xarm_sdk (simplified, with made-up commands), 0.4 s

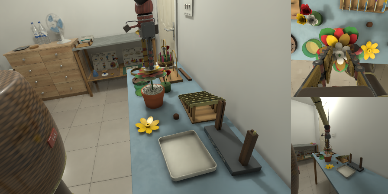R 581 296 225, -1 -1 -100, 0 -100 1, 33. Camera 440 -386 489, 12 84 -54, 97 -22 -12
arm.set_servo_cartesian([580.9, 295.5, 225.3, 179.6, 0.4, 0.0])
arm.set_gripper_position(212)

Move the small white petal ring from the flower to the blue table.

arm.set_servo_cartesian([579.8, 295.8, 222.8, 179.8, 0.2, 0.0])
